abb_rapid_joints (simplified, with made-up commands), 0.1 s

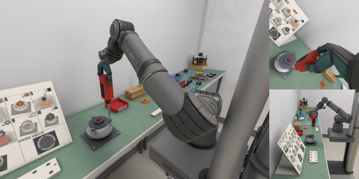R joints -105 76 -129 106 -108 -86 167, 381 233 277, 0 0 -100, 100 4 0, 35, tips 14 14 104, 18 62 105, 4 62 105. Torso joints 481. Base. Camera -71 489 453, 67 -63 -39, -68 -73 -1
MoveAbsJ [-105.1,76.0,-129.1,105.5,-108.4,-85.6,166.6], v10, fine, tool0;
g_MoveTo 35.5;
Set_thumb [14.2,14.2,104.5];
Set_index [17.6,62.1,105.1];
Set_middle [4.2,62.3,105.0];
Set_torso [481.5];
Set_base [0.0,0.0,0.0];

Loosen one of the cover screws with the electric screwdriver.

MoveAbsJ [-101.8,79.2,-131.4,105.2,-104.8,-89.8,165.4], v150, fine, tool0;
g_MoveTo 21.1;
Set_thumb [17.0,50.5,91.4];
Set_index [17.4,38.8,98.1];
Set_middle [3.5,49.4,101.1];
Set_base [0.1,0.1,0.0];
